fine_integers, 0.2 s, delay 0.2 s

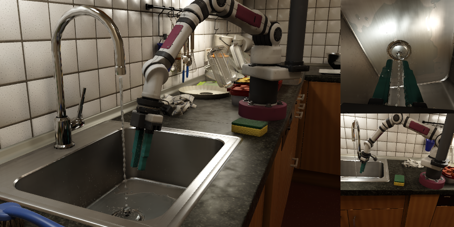R 525 199 824, 25 12 -96, -43 90 0, 19. Camera 721 973 1164, -34 -91 -25, -94 35 0
52460,19889,82445,-6289,27999,876,1891

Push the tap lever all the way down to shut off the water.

54728,14324,90476,-6976,26535,1525,791
